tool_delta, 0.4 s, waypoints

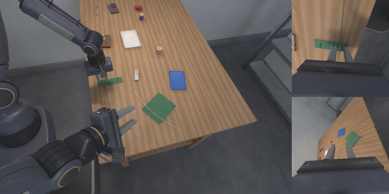R -12 444 187, 60 46 66, 18 72 -67, 34. L -164 643 458, 0 100 0, -94 0 -33, 24. Camera 681, 6 87 50, 100 -7 0

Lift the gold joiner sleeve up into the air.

R500500500 L501500504500500500487
